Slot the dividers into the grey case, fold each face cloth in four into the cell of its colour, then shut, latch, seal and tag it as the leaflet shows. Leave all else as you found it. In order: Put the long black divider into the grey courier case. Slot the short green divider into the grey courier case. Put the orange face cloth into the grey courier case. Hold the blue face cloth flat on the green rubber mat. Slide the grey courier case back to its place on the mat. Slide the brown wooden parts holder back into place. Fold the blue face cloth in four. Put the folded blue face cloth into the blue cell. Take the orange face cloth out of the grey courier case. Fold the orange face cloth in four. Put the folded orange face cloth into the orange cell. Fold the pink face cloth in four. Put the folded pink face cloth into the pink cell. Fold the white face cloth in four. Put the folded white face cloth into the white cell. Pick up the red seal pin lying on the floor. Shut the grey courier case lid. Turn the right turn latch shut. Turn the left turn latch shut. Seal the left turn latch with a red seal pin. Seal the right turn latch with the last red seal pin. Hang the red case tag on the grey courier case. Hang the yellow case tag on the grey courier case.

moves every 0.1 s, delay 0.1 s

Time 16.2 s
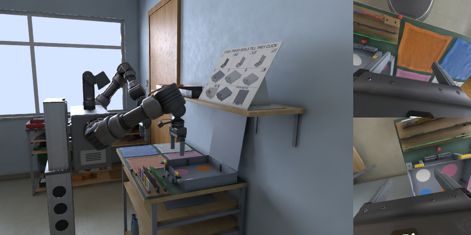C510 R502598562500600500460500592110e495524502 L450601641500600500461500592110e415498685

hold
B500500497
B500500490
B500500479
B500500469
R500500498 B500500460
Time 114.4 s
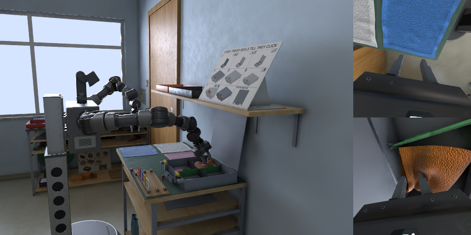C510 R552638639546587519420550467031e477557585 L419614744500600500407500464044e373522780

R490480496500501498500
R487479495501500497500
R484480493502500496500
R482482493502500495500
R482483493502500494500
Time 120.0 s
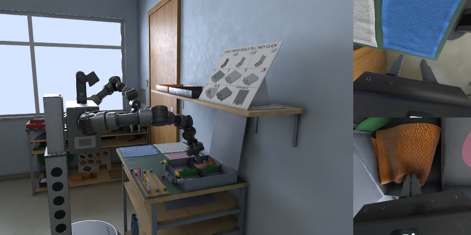C510 R537643645532594513413535465002e478557591 L419614744500600500407500464044e373522780

R495502498
R495502498
R495502498
R495502498
R494502498
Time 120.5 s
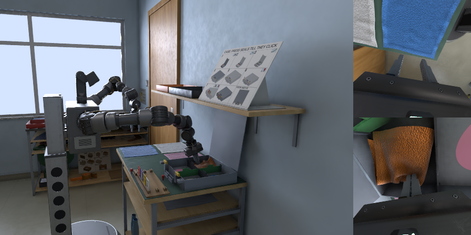C510 R535643644531594513413534465002e478557590 L419614744500600500407500464044e373522780

R494502497
R495502497
R495502498
R496502498
R497502499
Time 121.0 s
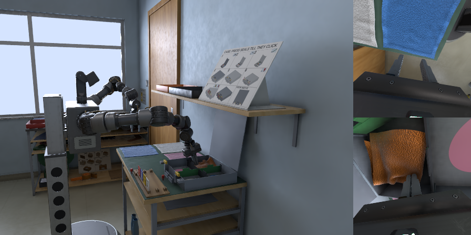C510 R533644643531594513413534465002e477556587 L419614744500600500407500464044e373522780

R498502499
hold
hold
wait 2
R498497499500500500536 L500500500500500500497
R497492499
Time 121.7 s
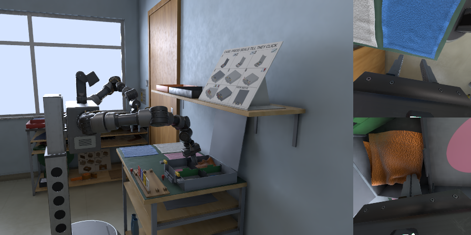C510 R532644642531594513413534465002e477556586 L419614744500600500407500464044e373522780

R495483498
R492475499 L500500500500500500497
R484474503500500499500 L500502500
R475480507500500499500 L500504501
R467489511501500498500 L500507501
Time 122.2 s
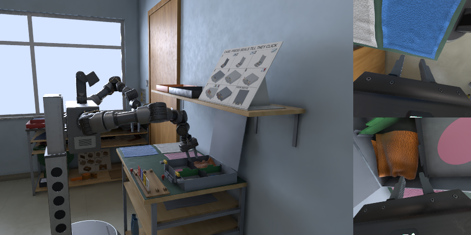C510 R526634643532594513413535465038e476551583 L419615744500600500407500464038e374522780

R463495514501500497500 L501508501
R460498515501500497500e499493504 L501509501
R458497519501500498500e499491509 L500508501
R456496520501500499500e499491513 L499508502
R456496521502500499500 L499508502
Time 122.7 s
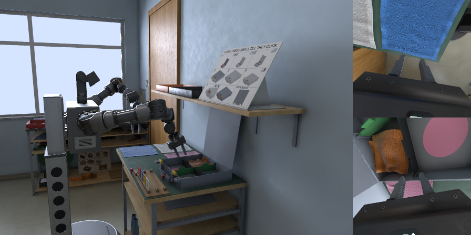C510 R506632649538592514415540466038e475546584 L420620745500600500407500464038e376525781

R458497523501500500500 L500508502
R460499525501500502500 L500508501
R461501529500500505500 L500509501
R461502531499500508500 L499510501
R460503533498500509500e496496539 L499509501
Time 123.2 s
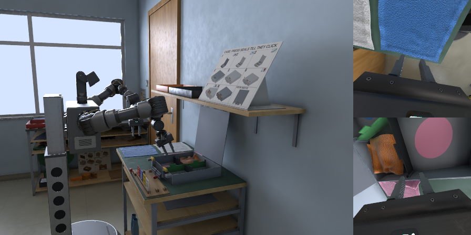C510 R489631659536592513414539466038e475544594 L420624745500600500407500464038e377528781

R460503533498500509500e492490541 L499508501
R460504533499500509500e489488541 L499508501
R459504533499500509500e489493539 L499509501
R459505534498500509500e490500538 L499509501
R459505534498500509500 L499509501
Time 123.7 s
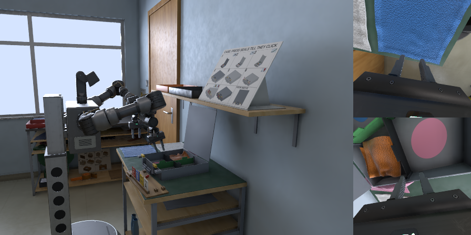C510 R471632673526596509410527465037e471539614 L420628745500600500407500464038e378531782

R458506535499500510500 L499509501
R458507534499500510500 L499509501
R460505534499500509500 L499508501
R460505534499500509500 L500508501
R460506535499500509500 L499509500
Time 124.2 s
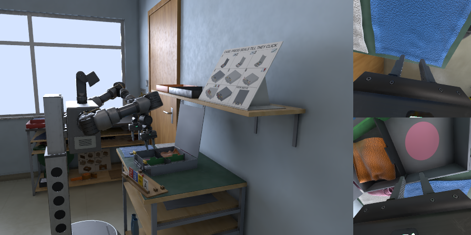C510 R451634689512599503408512464038e463542635 L420633745500600500407500464038e380534782

R462508534499500508500e483509533 L499510500
R463511534499500508500 L499511501
R466515532499501507500 L499513501
R474521525500501505500 L499518501
R484524517500500503500 L500521502e508510498
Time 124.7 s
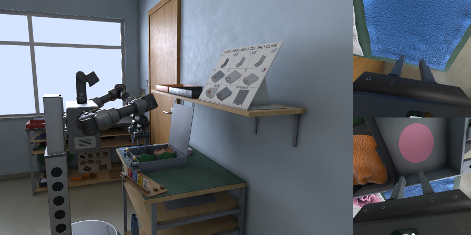C510 R437638701502600499407502464038e456545647 L420639745500600500407500464038e382538783

R492522510 L500519501e507510499
R495520507 L500513501
R496521507 L500508502
hold
hold
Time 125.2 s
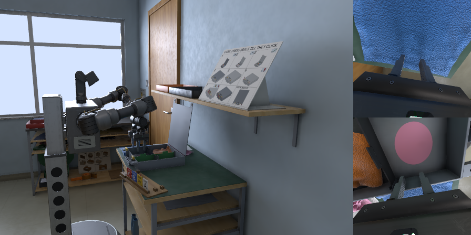C510 R435641703499600500407499463038e455549650 L419645745500600500407500464038e385543783

hold
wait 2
L502502504
L502502506
hold
L501502504
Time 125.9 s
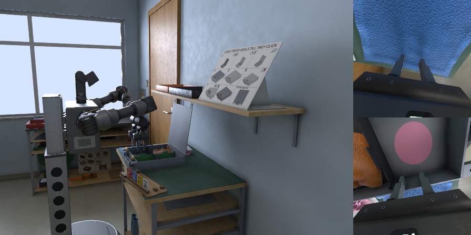C510 R435641703499600500407498463038e455549650 L419645745500600500407500464038e384543783

hold
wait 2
R496517506 L501503503
R496512506 L501504503
R496508507 L501504503
R496506507 L500504502
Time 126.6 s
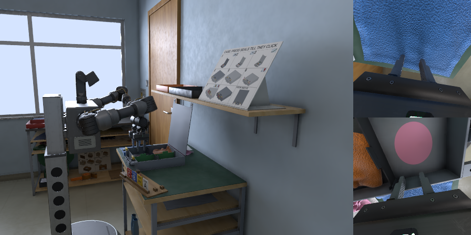C510 R435641703499600499407498463038e455549650 L420646746500600500407500464038e384543783

R496505507 L500504501
R496504507 L500504501
R496503507 L500504501500500500497
L500504501
R496503507501501500500
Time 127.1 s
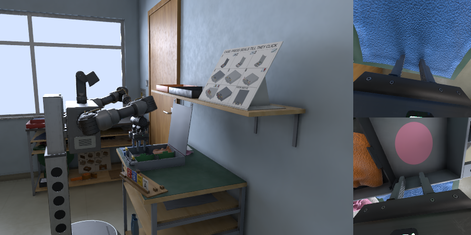C510 R435641703500600499407500463038e455549651 L420648746500600500407500464036e385544783

L499504501
hold
hold
R496504507501501500497 L499504501499501500497
L499504501499501500509
R496503506 L499504501500500500500
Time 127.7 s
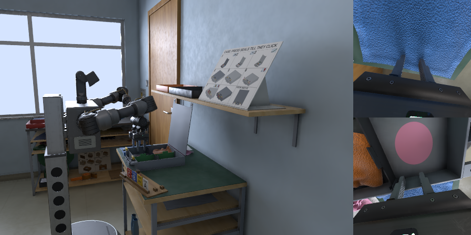C510 R435641703500600500407500463036e455549650 L420648746500600500407500464033e385544783

R497503507500501500497 L500504502500500500497
hold
R498503507501501500497
L500504502500500500497
R499503507501500500497
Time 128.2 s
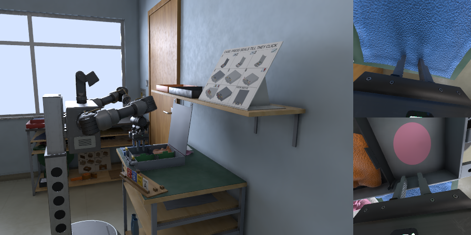C510 R434641703500600500407500464029e455549650 L420648746500600500407500464029e385544783

L500504502500499500497
hold
R499503507500500500497 L500505502499500500497
hold
R499503506500500500497 L500504502500500500497
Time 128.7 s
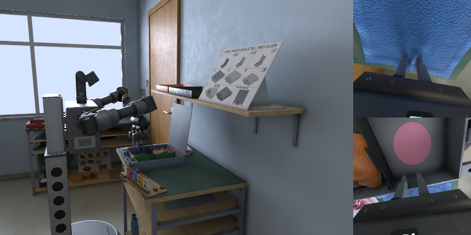C510 R434641703500600499407500464024e455549651 L420648746500600500407500464025e385544783

hold
R500503506501501500497 L500504501500500500497
hold
R500503506500500500497 L500504502500500501497
hold
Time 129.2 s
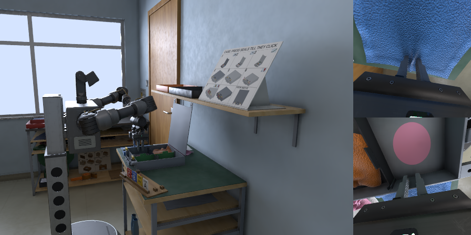C510 R434641703500600500407500464017e455549650 L420648746500600500407500464017e385544783

R501503506500501500497 L500505502500500500497
hold
R501503506501501500497 L500504502499500500497
hold
R501503506500500500497 L500504502500500500497
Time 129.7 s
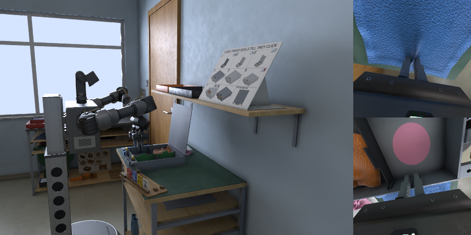C510 R434641703500600500407500464012e455549651 L420648746500600500407500464013e385544783

hold
R502503506500501500497 L500505502500500501497
hold
L500504501
R501504505
hold
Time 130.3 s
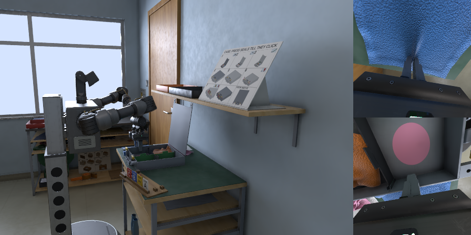C510 R434641703500600499407500464000e455549651 L420648746500600500407500464006e385544783

hold
R501503505
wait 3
R502503504
R503503502
R506502499
R508500495
R507495494500500500500
R504489496
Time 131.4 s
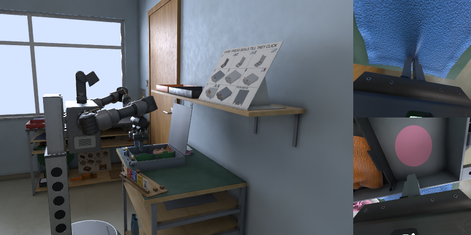C510 R436640701500600500407500464000e456548649 L420648746500600500407500464006e385544783

R502486498
R501485499
R501483500e496482497
R501482500e493476497
R501483500e494479497
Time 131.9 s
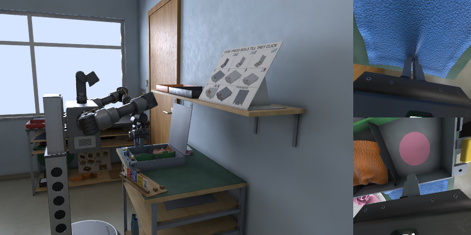C510 R437633701500600500407500464000e456543647 L420648746500600500407500464006e385544783

R500483500
R500483500
R501484500
R501486500
R501488501
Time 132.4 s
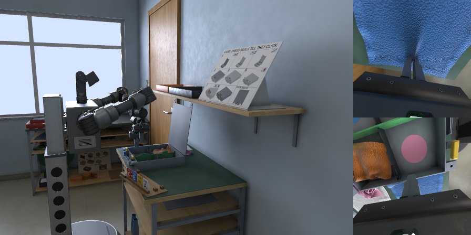C510 R437623700500600500407500464000e454534645 L420648746500600500407500464006e385544783

R500492501
R500495500
hold
hold
hold
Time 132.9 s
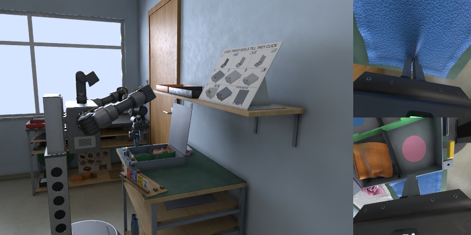C510 R437620700500600500407500464000e453532644 L420648746500600500407500464006e385544783

hold
hold
R501501501
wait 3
R502500498500498500524
R505500495500496499500
R510499489500493497500
R515498483500490496500
R518498478500487495500
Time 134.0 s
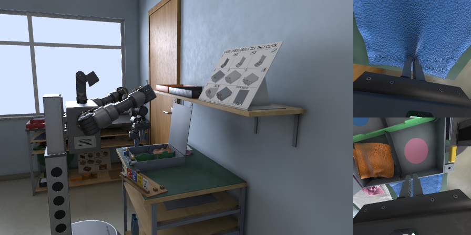C510 R439620698502600500409502459014e454531642 L420648746500600500407500464006e385544783

R520498476500485495500e508489477
R521498475500485495500e508488475
R522497474500485494500
R521497474500484494500
R521497475500484494500
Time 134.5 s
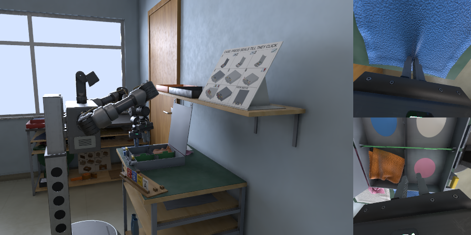C510 R450619684512599503425511435024e460525627 L420648746500600500407500464006e385544783

R521497475500484494500
R521497475500485494500
R522497474500485494500
R521498475499484494500
R521499478498484494500e504496474
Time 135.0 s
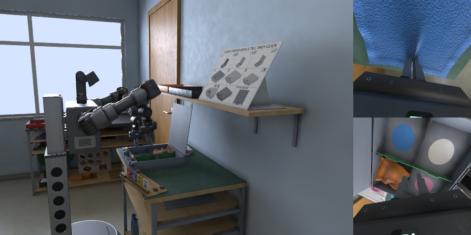C510 R461617671521597508448518417024e464523611 L420648746500600500407500464006e385544783

R520501481498485494500e503497478
R519502483497486493500
R519503485496486493500
R520503486496485493500
R520504486496485493500
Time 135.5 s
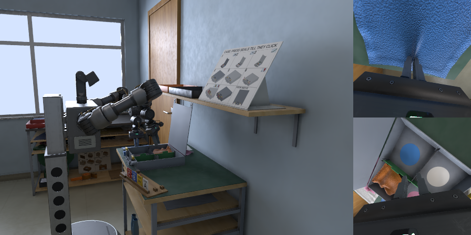C510 R470618662529595510472519406024e466523604 L420648746500600500407500464006e385544783

R519504486496486493500
R518504486496486492500
R519503486496485492500
R519503487496485493500
R519503487496486493500
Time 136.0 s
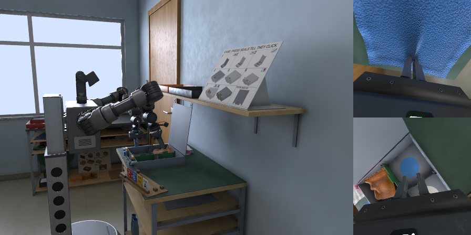C510 R481619654539591514504513401024e468526593 L420648746500600500407500464006e385544783

R519504486496486493500
R519504486495486493500e502505480
R519504487496486493500
R519506490497487493500
R518510492497489494500
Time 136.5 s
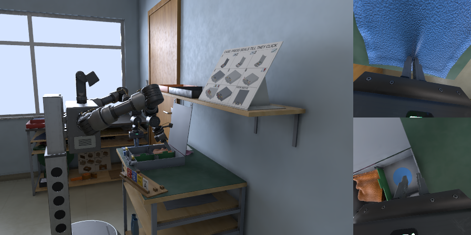C510 R491621647546587518530504405024e470531582 L420648746500600500407500464006e385544783

R517515497498493496500
R515518502499497498500
R511515504
R507510503
R503504502500500500500
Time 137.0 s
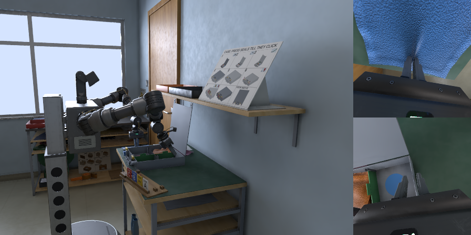C510 R498628646549585520538500408024e472537581 L420648746500600500407500464006e385544783

hold
hold
R500500500
hold
hold
R500500500
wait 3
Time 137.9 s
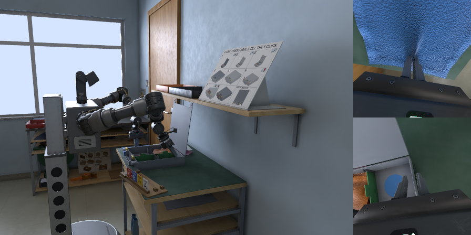C510 R498629646549585520538500408024e473538581 L420648746500600500407500464006e385544783

R501502501
R501504501
R501508501
R502511501
R503514501
R503517501
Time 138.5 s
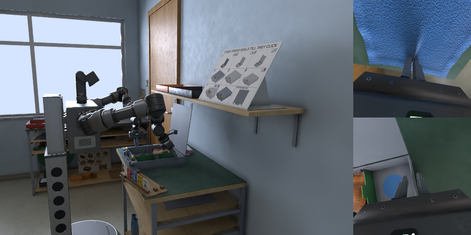C510 R499633646549585520538500408024e474541581 L420648746500600500407500464006e385544783

R504517501
R503518502
R503515502e504517499
R502512501e503516497
R502508500e502511497
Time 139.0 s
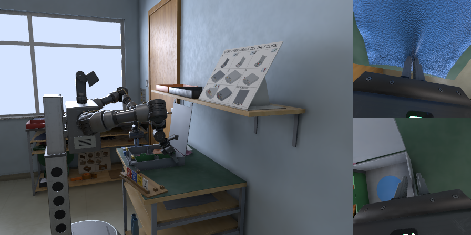C510 R500641647549585520538500408024e476547582 L420648746500600500407500464006e385544783

R502505501
R501503501
hold
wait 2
R500500500500500500476
hold
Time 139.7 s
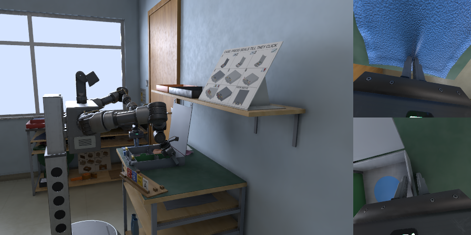C510 R501643647549585520538500408024e476551581 L420648746500600500407500464006e385544783

hold
hold
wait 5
R502500500
R503500500
R505500500
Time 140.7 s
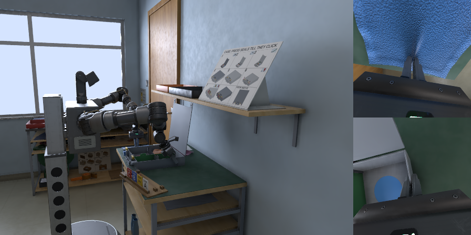C510 R501643647549585520538500408004e476551581 L420648746500600500407500464006e385544783

R507500500
R509500499
R508500498
R509500498
R509500497
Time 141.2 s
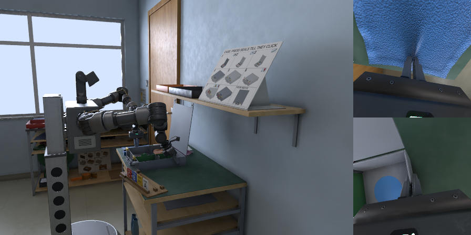C510 R503643647549585521540500408004e476551580 L420648746500600500407500464006e385544783

R510500496
R509500496
R509500496
R509500496
R509499497
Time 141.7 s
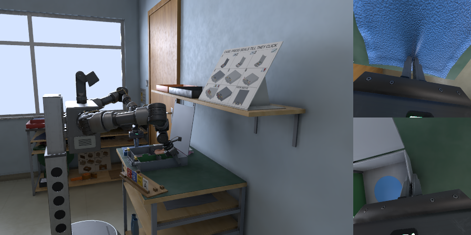C510 R506643646548585522541500409004e476552578 L420648746500600500407500464006e385544783

R510499496
R510499496
R509499496
R508499496
R509499496
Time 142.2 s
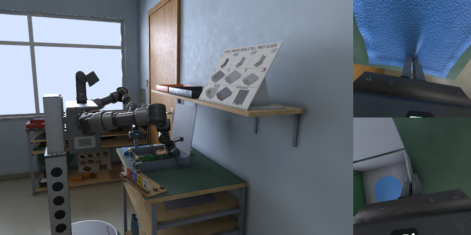C510 R508643645548585522541500409004e476552576 L420648746500600500407500464006e385544783

R509499496
R508499496
R508499495
R508499495
R508499496
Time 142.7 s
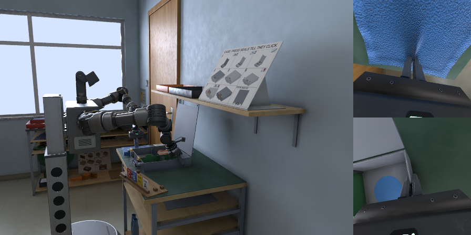C510 R511643643548585522540500409004e476553575 L420648746500600500407500464006e385544783

R508499496
R509499495
R509499494
R508499495
R507499495
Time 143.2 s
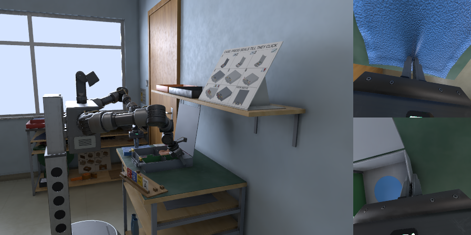C510 R514643642548585522540500409004e475553573 L420648746500600500407500464006e385544783

R507499496
R507499496
R506499497
hold
hold
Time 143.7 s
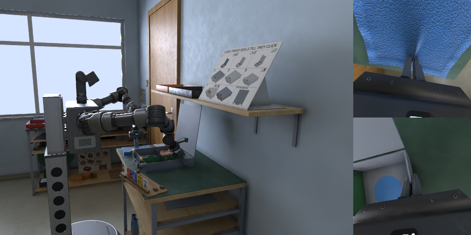C510 R515643640548585521540500408004e475553572 L420648746500600500407500464006e385544783

R505499498
R506499496
R509499494
R511499492
R512499491
R513499490
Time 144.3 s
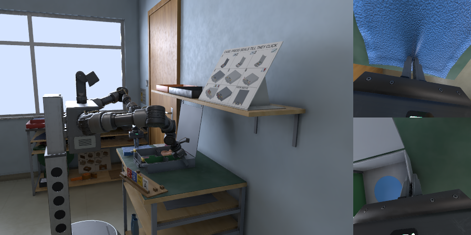C510 R518643639548585521540500408004e475554570 L420648746500600500407500464006e385544783

R513499489
R513499489
R513499489e499498497
R514499489
R514499489
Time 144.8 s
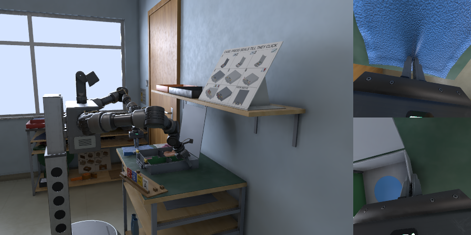C510 R523643634548585521540500408004e474554567 L420648746500600500407500464006e385544783

R514499489
R513499489
R513499489
R513499488
R513499488
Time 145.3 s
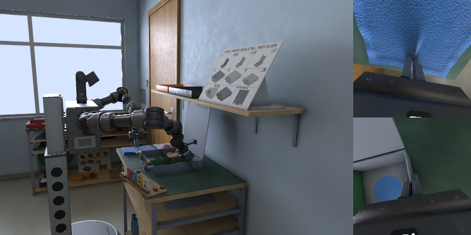C510 R529643629548585521540500408004e473555564 L420648746500600500407500464006e385544783

R512499488
R511499488
R511499487e498505492
R511499487e498508491
R511499487
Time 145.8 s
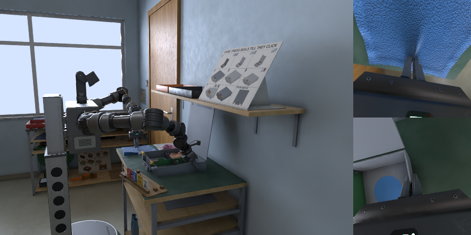C510 R534643624549585521539500408004e472557560 L420648746500600500407500464006e385544783

R511499487
R511499487
R511499486
R511499487500502500500
R511499487
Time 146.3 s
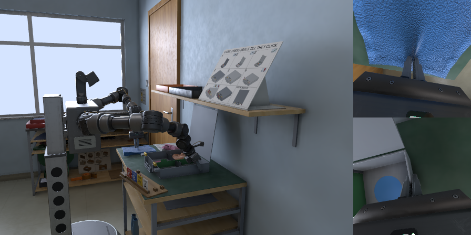C510 R538643618549585521539500408004e472558558 L420648746500600500407500464006e385544783

R511499487
R511499486
R511499487
R511499486
R511499487
